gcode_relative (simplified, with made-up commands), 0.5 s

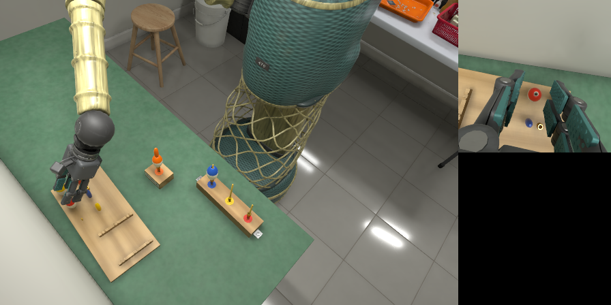R 945 -74 915, 52 -9 -85, -17 -99 0, 39. Base. Camera 1005 439 1735, -48 -30 -82, -67 73 13

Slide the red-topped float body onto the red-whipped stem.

G91 G1 X14.5 Y-11.4 Z-20.0 A0.3 B0.2 C-1.1 S39.2
